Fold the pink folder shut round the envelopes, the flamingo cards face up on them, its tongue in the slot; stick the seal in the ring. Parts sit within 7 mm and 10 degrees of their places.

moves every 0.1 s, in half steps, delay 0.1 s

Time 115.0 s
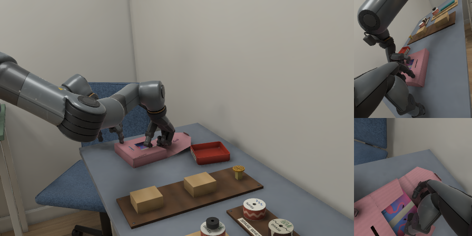C519 R470629534467592480560536572024t517519607i527574608m506544575r487540567e437567441 L431620544508600505406506533049t517498623i528409625m506456575r487460567e330580601

R494500496
hold
hold
R516478507i500499501 Li500502500
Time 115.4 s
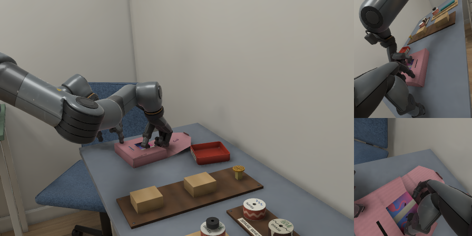C519 R468629533468593480560536572024t517519607i527575608m506544575r487540567e437567441 L431620544508600505406506533049t517498623i528409625m506456575r487460567e330580601

R537458517
R559452524 Li500502501
R573462526
R583470529
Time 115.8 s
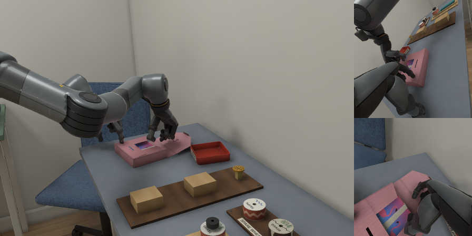C519 R477621536467592480559536572023t517519607i526574609m506544575r487540567e441563448 L431620544508600505406506533049t517498623i528409625m506456575r487460567e330580601

R587478529e518474567
R587490529 Li500502500
R585502529
R565530526498500498500
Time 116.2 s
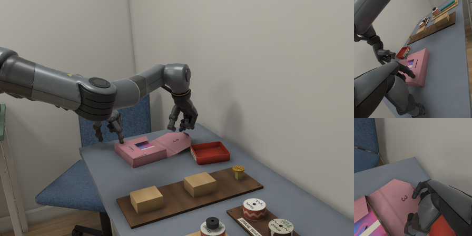C519 R493617542467592481559537572023t517519607i526574609m506544575r487540567e443559460 L431620544509600505406507533049t517498623i528409625m506456575r487460567e330580601

R545552521
R522556511
R504546502 Li500502500
R475528485
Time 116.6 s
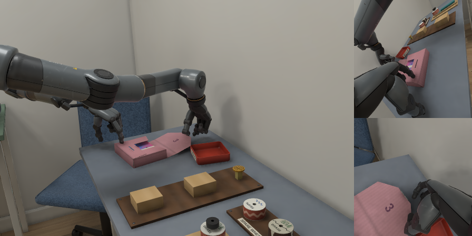C519 R503626546466592480559537572023t517519607i526574609m506544575r487540567e442559477 L431620544509600504406507533049t517498623i528409625m506456575r487460567e330580601

R455510471502500498500
R463488475502498500500
R482470489502494502500
R488450494500492506500
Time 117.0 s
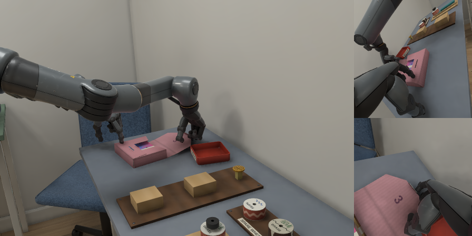C519 R497627542468593480559536573023t517519607i526574609m506544575r487540567e442562464 L431620544508600505406506533049t517498623i528409625m506456575r487460567e330580601

R480438489500490510500
R469432479500490512500e511474464
R459434471498490512500
R453442468498492512500i500500499
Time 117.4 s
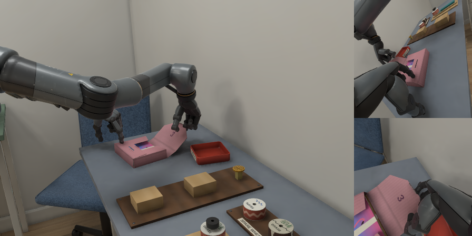C519 R491614539464591478551539577024t517519607i526574610m506544575r487540567e444558457 L431620544508600504406507533049t517498623i528409625m506456575r487460567e330580601

R449454468498492512500
R447466466498492512500i500500499
R445476466498490512500
R443488464498490512500
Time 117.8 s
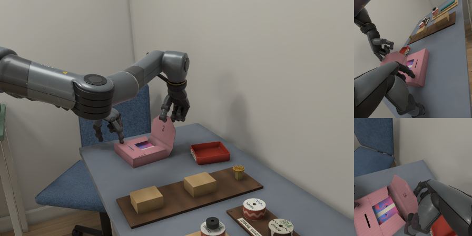C519 R481605532459588476544542579024t517519607i526574609m506544575r487540567e444556449 L431620544508600504406507533049t517498623i528409625m506456575r487460567e330580601

R443496464498492514500
R445506466498492514500
R449514468500492512500
R457524473500492512500
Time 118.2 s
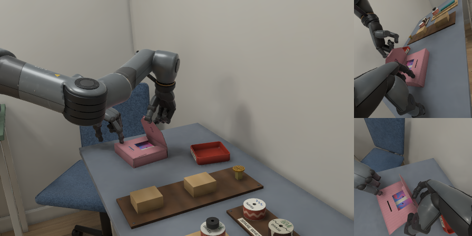C519 R468604524453584472534547582024t517519607i527574608m506544575r487540567e440557437 L431620544508600504406507533049t517498623i528409625m506456575r487460567e330580601

R463530477500492514500
R469536481500490514500 L494508498
R475540483500490512500i500499501 L490506496
R482540487498492512500 L490506496
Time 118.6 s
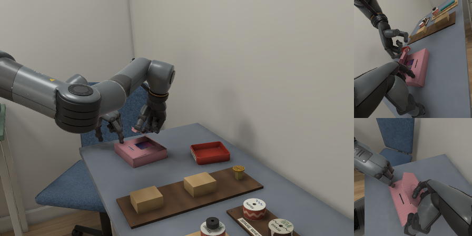C519 R461609519448580470525548584024t517519607i527574608m506544575r487540567e439559434 L431620544509600505406507533049t517498623i528409625m506456575r487460567e330580601

R488534490498494510500
R494520496500496506500e500502502
Li500503500
R500500500
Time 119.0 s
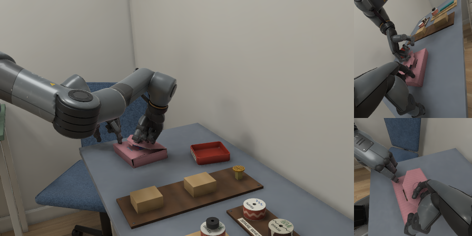C519 R458616517444576467518550585023t517519607i526573609m506544575r487540567e438561434 L430620543508600505406506533049t517498623i528409625m506456575r487460567e329580601

Ri500501500
L500506500
hold
Ri500501500
hold
Ri500501500 Li500503501
R500498500
Ri500501500
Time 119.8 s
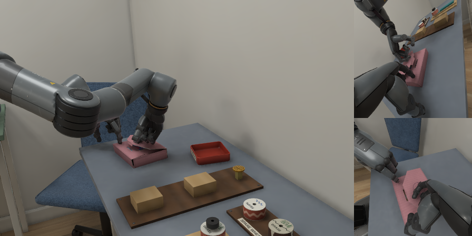C519 R458616517445576467518550585024t517519607i526574609m506544575r487540567e438560434 L430620543508600505406506533049t517498623i528409625m506456575r487460567e329580601

hold
hold
R498508500 L502508504
R496512498 L504508504
hold
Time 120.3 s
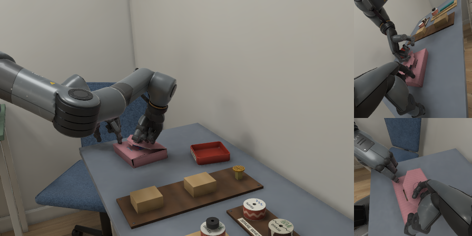C519 R457616517445576467518550585024t517519607i526574609m506544575r487540567e438561434 L430620543509600504406507533049t517498623i528409625m506456575r487460567e330580601

R500504500 Li500502500
L500508504
hold
hold
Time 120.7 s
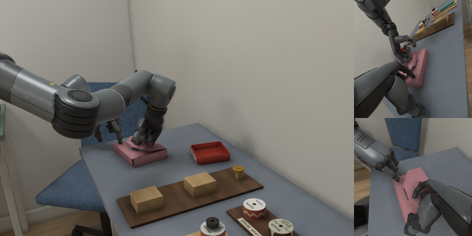C519 R457617517445576467518550585024t517519607i527575609m506544575r487540567e437561434 L430620543509600504406507533049t517498623i528410625m506456575r487460567e330580601

hold
R500502500 Li500501500
R500504500 L502508504
Ri500499500
hold
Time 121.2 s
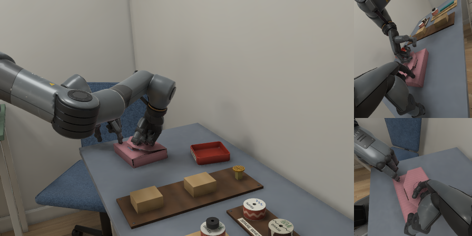C519 R457617517445576467518550585024t517519607i527575609m506544575r487540567e437561434 L431620543509600504406507533049t517498623i528409625m506456575r487460567e330580601

Ri500499501 Li500501500
hold
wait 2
R500504500
R500506500i500500499
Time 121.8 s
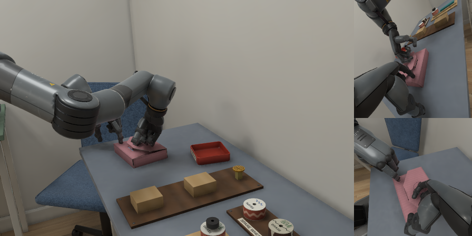C519 R457617517445576467518550585023t517519607i526574610m506544575r487540567e437561434 L431620543509600504406507533049t517498623i528409625m506456575r487460567e330580601

R500506500
R500506500
R500506500i500501500
R500506500 L502508504
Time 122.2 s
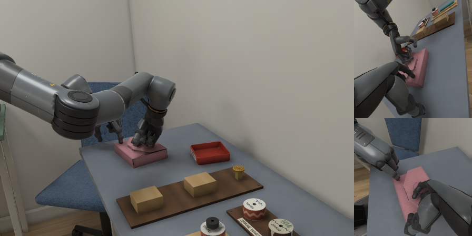C519 R457619517445576467518550585023t517519607i526573609m506544575r487540567e437562434 L431620543509600504406507533049t517498623i528409625m506456575r487460567e330580601

R498506500
R498508500
R500512500 L502508504
R500512498
